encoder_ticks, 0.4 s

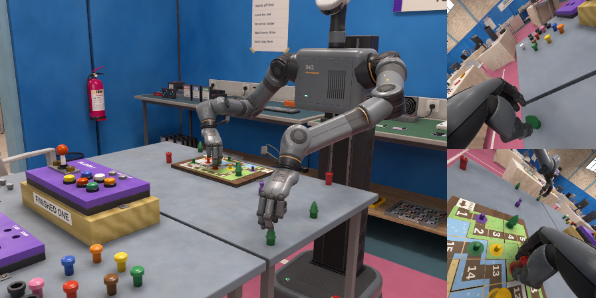R joints -19 46 6 127 70 -71 -37, 410 -312 46, 1 1 -100, 61 79 2, 15, tips 17 29 123, 25 59 124, 6 61 124, -14 42 56. L joints 66 37 -78 58 48 -47 64, 781 197 67, 3 -1 -100, -98 -18 -2, 35, tips 17 -21 124, 26 -72 125, 6 -72 125, -13 -40 67. Torso joints 644. Base. Camera 1618 741 511, -74 -62 -25, -64 77 0
1827,2567,2120,3493,2840,1242,1624,15,17,29,123,25,59,124,6,61,124,-14,42,56,2803,2466,1162,2708,2591,1508,2776,35,17,-21,124,26,-72,125,6,-72,125,-13,-40,67,644,0,0,2048

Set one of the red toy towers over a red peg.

1827,2566,2118,3492,2839,1243,1624,17,17,28,123,25,61,124,6,62,124,-13,42,56,2776,2428,1154,2649,2570,1550,2779,30,17,-26,124,26,-69,125,6,-69,125,-13,-40,66,644,0,0,2048
